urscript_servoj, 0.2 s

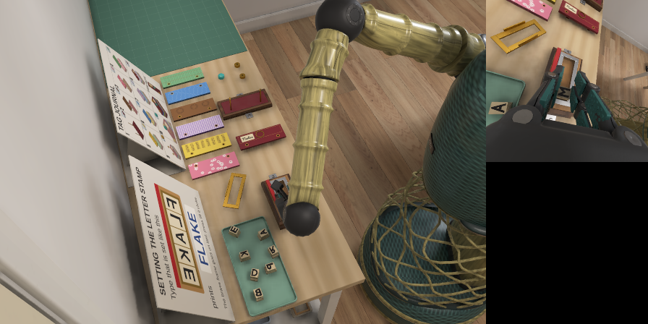R joints 122 -13 59 92 114 98 150, 608 174 90, 17 -68 -71, -90 -40 17, 23. Torso joints 508. Camera 599 847 1203, 11 -57 -81, -99 -10 -6
servoj([2.1339, -0.2280, 1.0268, 1.6131, 1.9814, 1.7180, 2.6167])
rq_move(203)
set_torso([0.508])

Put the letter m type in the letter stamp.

servoj([2.1293, -0.2300, 1.0232, 1.6129, 1.9789, 1.7135, 2.6192])
rq_move(224)
